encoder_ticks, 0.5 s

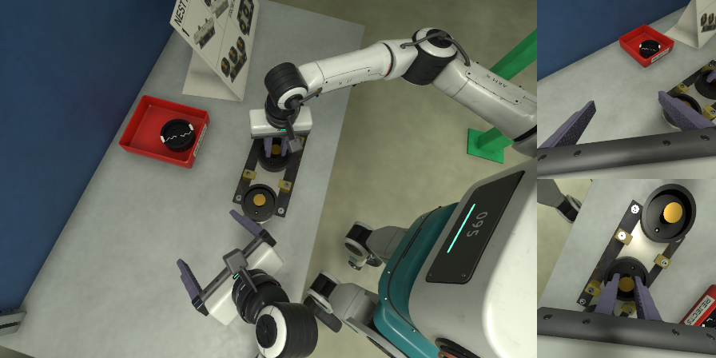R joints 88 8 -84 70 -94 95 107, 514 -6 79, -1 0 -100, 70 71 0, 29. L joints 84 79 -77 141 -124 71 61, 469 270 167, 71 -7 -71, -9 -100 0, 128. Torso joints 360. Base. Camera 360 260 725, 17 -28 -94, -77 -63 5
3045,2134,1095,2847,980,3127,3263,29,3001,2944,1172,3648,637,2856,2747,128,360,0,0,2048

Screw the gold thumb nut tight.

3023,2127,1126,2839,943,3148,3747,44,2997,2944,1169,3648,631,2853,2749,128,362,0,0,2048
